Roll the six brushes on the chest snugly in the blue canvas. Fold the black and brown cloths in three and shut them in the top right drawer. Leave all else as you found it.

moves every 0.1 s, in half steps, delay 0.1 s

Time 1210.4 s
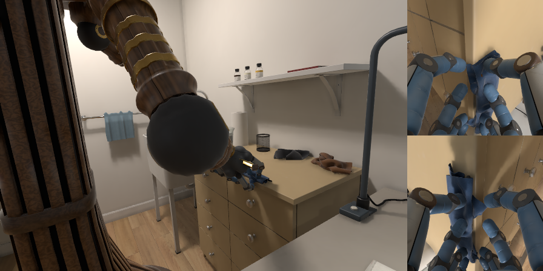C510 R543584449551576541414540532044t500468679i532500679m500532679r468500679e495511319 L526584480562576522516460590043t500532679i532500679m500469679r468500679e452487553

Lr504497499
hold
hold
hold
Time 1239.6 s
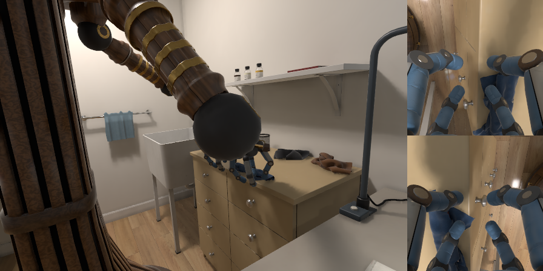C510 R544580441523597508406521527057t500462679i538500678m500539679r462500679e508512333 L519580488519597516524480595058t500538679i538500679m500461679r462500679e451480559

R498512501 L496510499
R498514499 L498512499
R498512499 L498512501
R496510499 L498510501
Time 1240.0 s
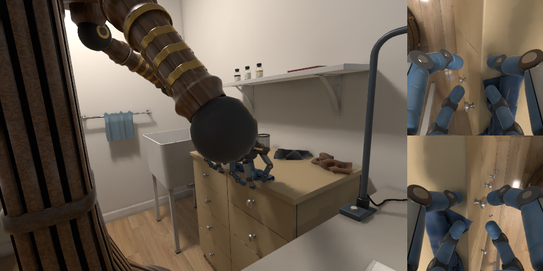C510 R544583441524597508406521527057t500462679i538500678m500539679r463499679e507512333 L519583488519597517524479595058t500538679i538500679m500461679r462500678e452480558

R497506497r499500500
R502506494
R504506493r500502501 L497504503
R505504491
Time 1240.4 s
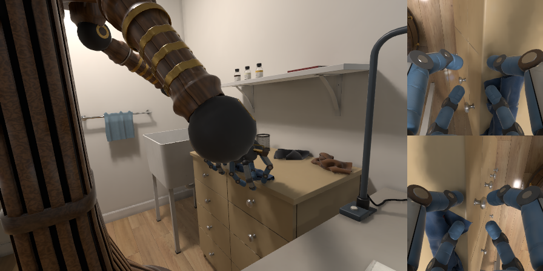C510 R544583440524597509406521527057t500462679i538500678m500539679r460501679e507512332 L519583488519597516524479595058t500538679i538500679m500461679r462500678e451481558

R506504487 L494504505r499500501
R506506485
R507506483r503498500 L494504505
R506506485r504498500 Lr501501501
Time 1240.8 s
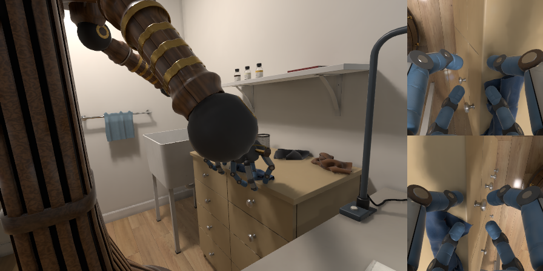C510 R545583438524597509406521527057t500462679i538500678m500539679r459502679e507511330 L519583488520597516524479595058t500538679i538500679m500461679r460499679e451481559

R506506485 L496504505
R506506485r505497499 L494504505r502501501
R508506486r506497499 L494504507
R508506486r506497499 Lr503502501
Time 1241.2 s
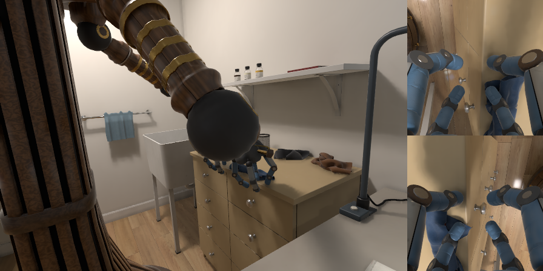C510 R547583436524597510406520527057t500462679i538500678m500539679r460501679e507510328 L518582489520597516524479595058t500538679i538500679m500461679r460499679e450481559

R506506485
R504506487r505498500 L494506505r504503500
R503506488e499502504
R503506490e498504506 L494506505r504503499
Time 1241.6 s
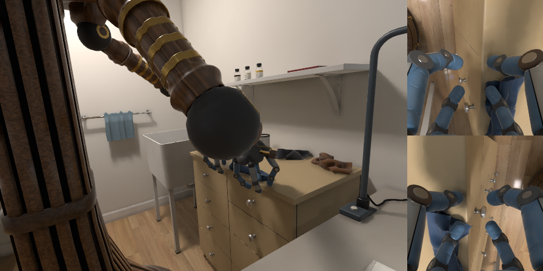C510 R548583434524597510406520527057t500462679i538500678m500539679r462500679e507509327 L518582489520597516524479595058t500538679i538500679m500461679r460499680e450480560

Rr504498499
Lr504502499
R501506496
hold
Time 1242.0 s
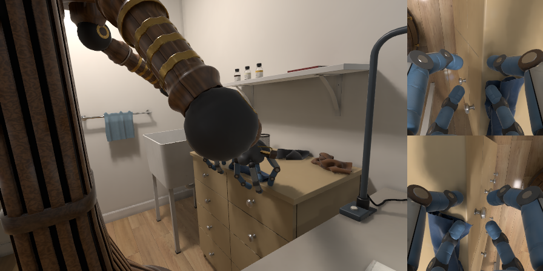C510 R548583434524597509406520527057t500462679i538500678m500539679r463499678e506509326 L518583489520597516524479595058t500538679i538500679m500461679r462501679e450480560

hold
hold
Lr503500499
Rr501500501
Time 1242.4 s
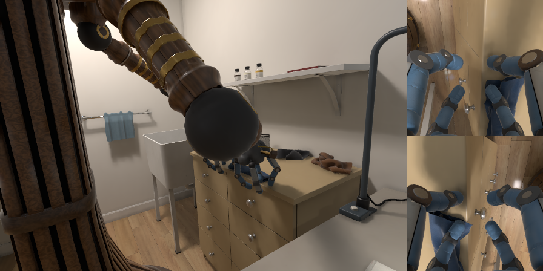C510 R548583434524597509406521527057t500462679i538500678m500539679r464499678e506509327 L518583489520597516524479595058t500538679i538500679m500461679r462501679e450480560

Lr502499499
hold
Rr500501501 Lr501499500
Rr499501501 Lr501498500
hold
R500504494 L495504503r501498501
R502504492r498501502
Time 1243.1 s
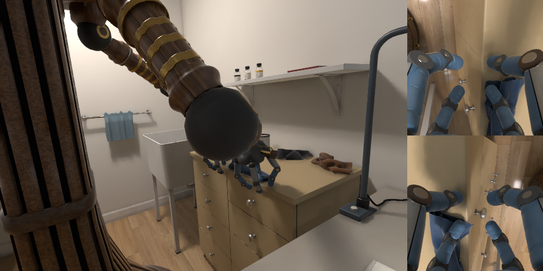C510 R548583434524597509406521528057t500462679i538500678m500539679r463499678e506509326 L518583489519597516524479595058t500538679i538500679m500461679r463501678e450480560

R502506492r499501501 L494504505r501498501
R503506490 L494504505r501498501
R503506488 L494504507
R505506489 L494506507r501499500
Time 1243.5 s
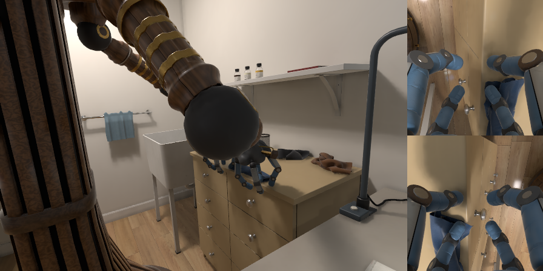C510 R549583432524597509406521527057t500462679i538500678m500539679r460502679e506508325 L518582490520597516524479595058t500538679i538500679m500461679r461499679e449480560

R505506489r502497500
R505506489 L493506504r502501499
R503506490r503497500 L493506504
Rr503497500 L494506505r504502499
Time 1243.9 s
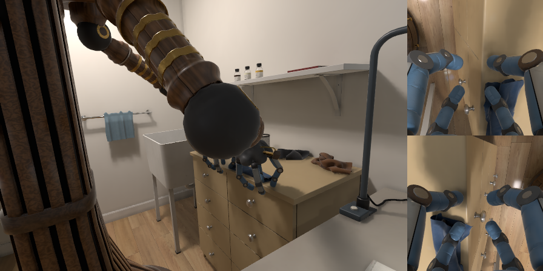C510 R550583431524597509406520527057t500462679i538500678m500539679r460501679e506508324 L517583491520597516524479595058t500538679i538500679m500461679r460498679e448480561

Rr504497500
R501506496r504497500 Lr504503500
Rr504497500
Rr504497500 Lr504502500
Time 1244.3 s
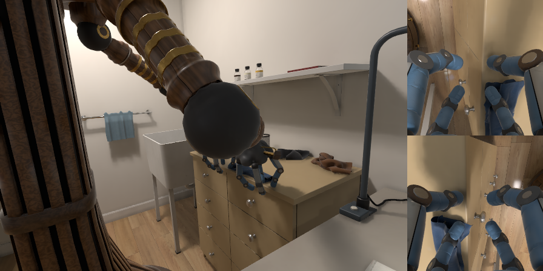C510 R550583431524597509406520527057t500462679i538500678m500539679r461500679e506508324 L517583491520597516524479595058t500538679i538500679m500461679r461499679e448480561

Lr504502500
Rr504498500
hold
Rr503499499
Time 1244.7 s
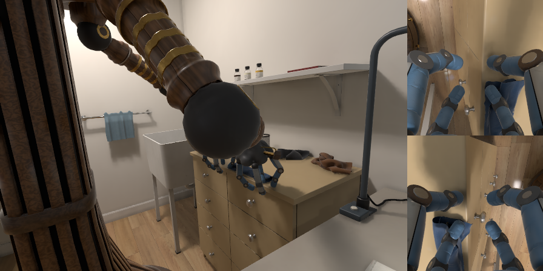C510 R550583431524597509406520527057t500462679i538500678m500539679r462499679e506508324 L517583491520597516524479595058t500538679i538500679m500461679r462500679e448480561

Rr503500499 Lr502501500
hold
Rr503501500
L496498501r501501500
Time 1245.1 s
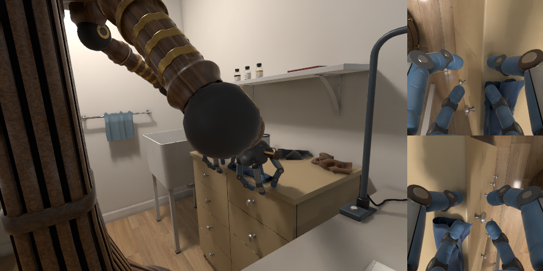C510 R550583431524597509406521527057t500462679i538500678m500539679r463498678e506508324 L517583491520597516524479595058t500538679i538500679m500461679r463501679e448480561

Rr502501500 L495490503r501500500
L498480501r500499500
Rr501502500 L498474499r498499500
L498476499
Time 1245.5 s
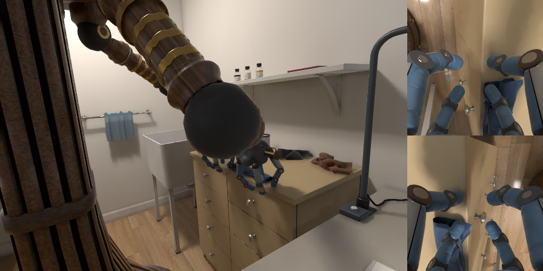C510 R550583431524597509406521527057t500462679i538500678m500539679r463499678e506508324 L517580491519597516524479595058t500538679i538500679m500461679r464501679e449478562

L500480500
L500486500
Rr501502501 L498494499
hold
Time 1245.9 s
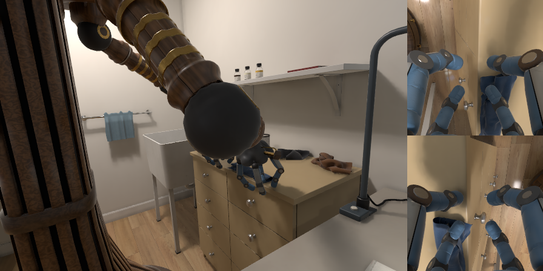C510 R550583431524597509406521527057t500462679i538500678m500539679r462499678e506508324 L517576491519597517524479595058t500538679i538500679m500461679r462500679e449477562

Rr501503501
Lt500502500i502500500m500499500r498500500
L499500498t500507500i507500500m500493500r493500500
L499500496t500513500i513500500m500488500r487500500
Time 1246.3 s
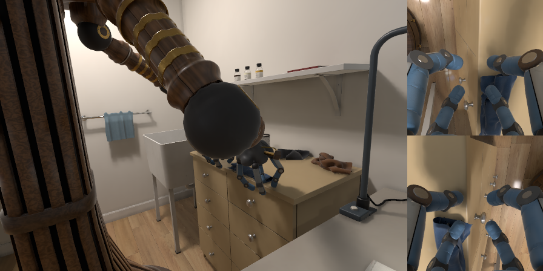C510 R550583430524597509406521528057t500462679i538500678m500539679r463499679e506508324 L517576491518597517524479595062t500541679i540500679m500460679r460500679e449477562

Rr500503501 L498500493498500499500t500516500i516500500m500484500r483500500
L498498491t500517500i518500500m500482500r482500500
L499498489498502499500t500517500i518500500m500481500r482500500
L500500487498504501500t500517500i519500500m500481500r482500500
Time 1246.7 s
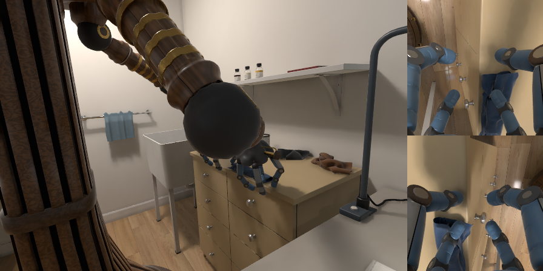C510 R550583430524597509406521528057t500462679i538500678m500539679r462499679e506508324 L517576489519597516524480595097t500559679i558500679m500442679r442500679e450478561

Rr500503500 L500500487t500518500i519500500m500481500r481500500
L500500485496502499500
L501500484496504499500
Rr500503501 L501498484i503500500
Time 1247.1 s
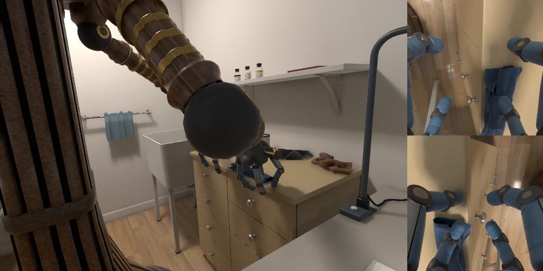C510 R550583430524597509406521528057t500462679i538500678m500539679r462500678e506508324 L517577485519597513527482595138t500579679i578500679m500421679r422500679e450478560

L501498484498502499500
Rr499504501 L501500482496504501500
L501500482496504501500
L501498484
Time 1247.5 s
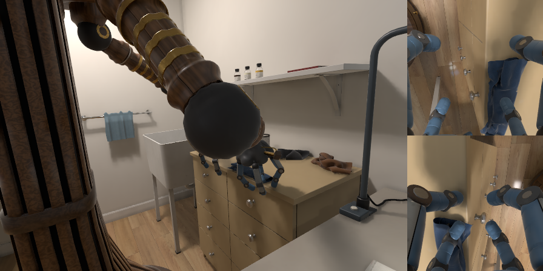C510 R550583430524597509406521528057t500462679i538500678m500539679r462500679e506508324 L518577482518598510529484594139t500579679i579500679m500421679r421500679e452479559

L500498485496502499500
L501500484496504499500
L499500483496504501500
L499500483
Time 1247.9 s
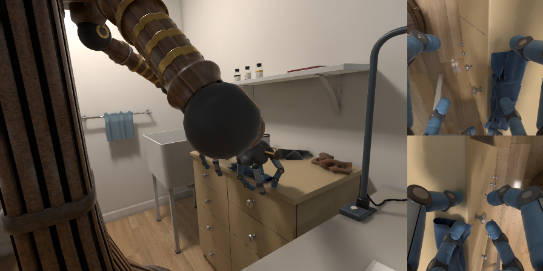C510 R550583430524597509406521528057t500462679i538500678m500539679r462500679e506508324 L519577478519598507531487594139t500579679i579500679m500421679r421500679e453480558

L501500484498502499500
L501500484496504499500
L499500483
L499500483498502501500
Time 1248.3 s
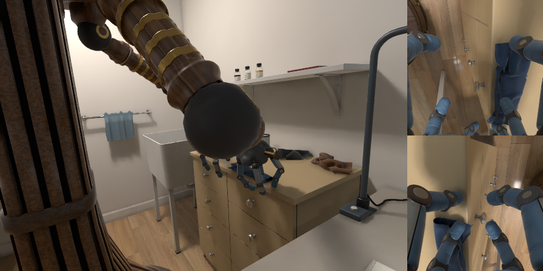C510 R550583430524597509406521528057t500462679i538500678m500539679r462500679e506508324 L519577474519598505533489594139t500579679i579500679m500421679r421500679e454481556

L500498485498502501500e510496495
L501498488496502499500
L501498490498502499500
L499500489498502499500
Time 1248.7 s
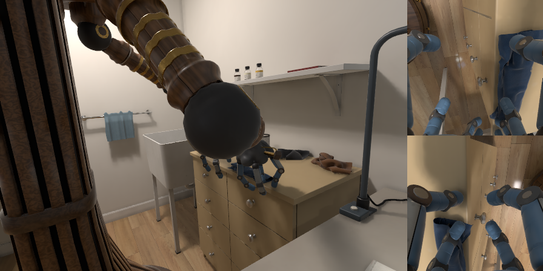C510 R550583430524597509406521528057t500462679i538500678m500539679r462500679e506508324 L520577471518598503534491593139t500579679i579500679m500421679r421500679e455481555

Rr499503502 L498500491498502499500
L498500493
L499502498
L498508499
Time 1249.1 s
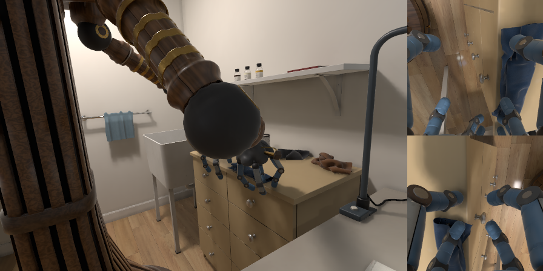C510 R550583430524597509406521528057t500462679i538500678m500539679r462500679e506508324 L520577469518598502535491593139t500579679i579500679m500421679r421500679e456481554

L498512501
L498516501
L498518501
Rr498503501 L498518501
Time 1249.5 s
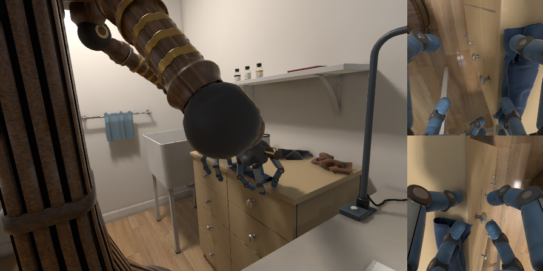C510 R550583430524597509406521528057t500462679i538500678m500539679r462500679e506508324 L520581469518598502535491593139t500579679i579500679m500421679r421500679e455483553

L498514501
L498512499
hold
Rr498503501
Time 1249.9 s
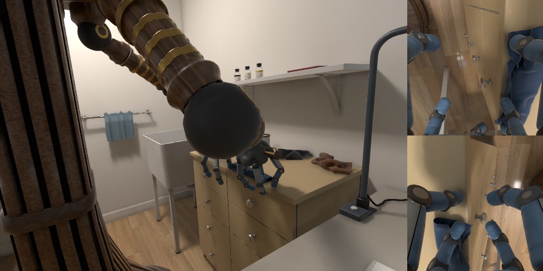C510 R550583430524597509406521528057t500462679i538500678m500539679r462500679e506508324 L520583469519598502535491593139t500580679i579500679m500421679r421500679e455484552

hold
L498500501
hold
L500502500
L500502500498498501500
L501502498498494501500
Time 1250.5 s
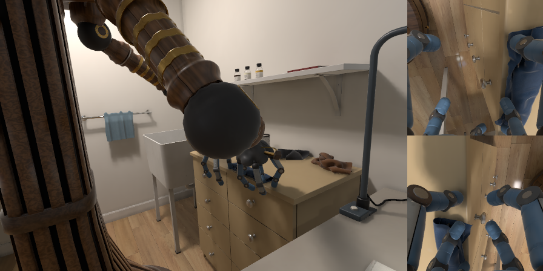C510 R550583430524597509406521528057t500462679i538500678m500539679r462500679e506508324 L520583469518598503535491593140t500580679i579500679m500421679r421500679e455484552

L502502499498492499500t500499500
L502504499498492499500
L504502499498492501500
L504502499498492501500
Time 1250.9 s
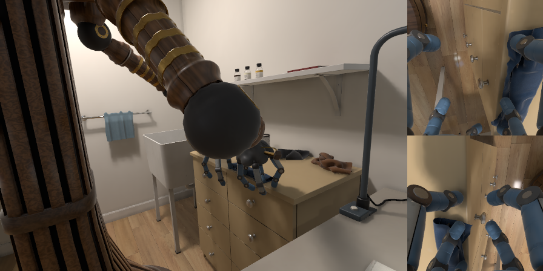C510 R550583430524597509406521528057t500462679i538500678m500539679r462500679e506508324 L521584469518598504529491595140t500580679i579500679m500421679r421500679e455486551

L502502499498492499500
L502502499498492499500t500499500
L502502499498490501500
L502502499498492501500
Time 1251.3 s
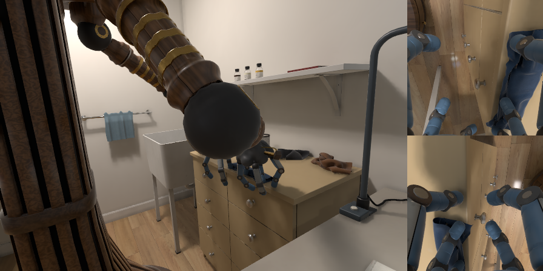C510 R550583430524597509406521528057t500462679i538500678m500539679r462500679e506508324 L522584468518598505523491597140t500580679i579500679m500421679r421500679e456487550

L502502499498492499500
L502502499498492499500
L502502499498492501500
L502502501498492501500t500498500
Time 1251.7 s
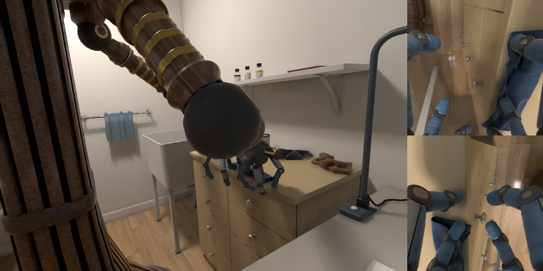C510 R550583430524597509406521528057t500462679i538500678m500539679r462500679e506508324 L523584468518598506518491598140t500580679i579500679m500421679r421500679e456488548

L502502501498492499500r499500500
L502502499498494499500
L502502499498494501500
L501502498498494501500
